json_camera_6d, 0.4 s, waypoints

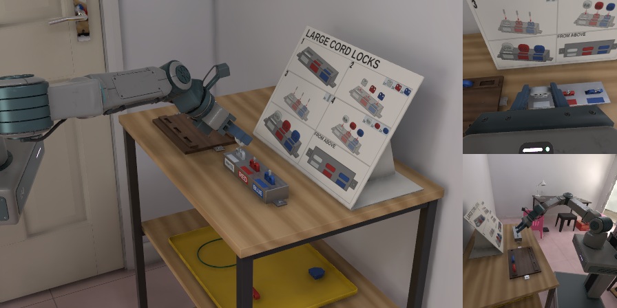R 21 -43 1487, 65 47 59, 45 39 -80, 43. Camera 1559, -1 -90 -44
{"arm": {"position": [0.021, -0.043, 1.487], "rotation": [0.610, -0.791, -0.043, 0.449, 0.391, -0.803], "gripper": 0.043}}

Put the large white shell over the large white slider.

{"arm": {"position": [0.020, -0.036, 1.491], "rotation": [0.617, -0.786, -0.041, 0.450, 0.394, -0.802], "gripper": 0.033}}
